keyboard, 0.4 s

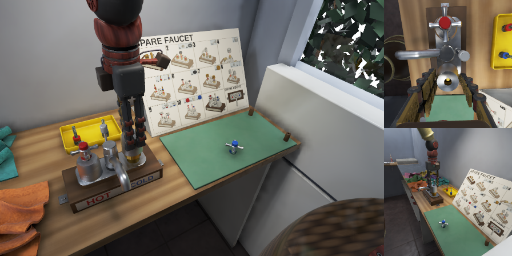R -113 350 406, 0 100 0, -53 0 85, 47. Camera 1350, 5 62 78, 100 -9 0

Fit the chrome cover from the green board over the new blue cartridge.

> a1 f17 x5
